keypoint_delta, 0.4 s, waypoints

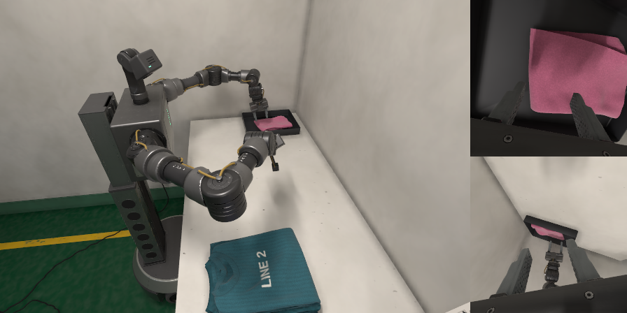R 140 606 835, 23 61 76, -84 52 -15, 49. L 152 788 1427, 21 97 9, 96 -23 18, 63. Base. Camera 875, -2 61 79, 100 3 0

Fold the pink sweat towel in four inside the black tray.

R500500500 L492509502487505509492498484
